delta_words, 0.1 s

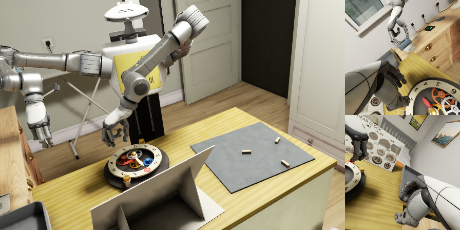R -538 553 917, 1 100 0, 25 0 -97, 38, tips 14 23 134, 26 78 135, 7 78 136, -11 43 71. L -276 586 919, 0 100 1, 91 0 42, 32, tips 15 -27 134, 26 -75 136, 6 -75 136, -11 -43 71. Base. Camera 762, -5 48 88, 99 11 0

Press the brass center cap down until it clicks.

done
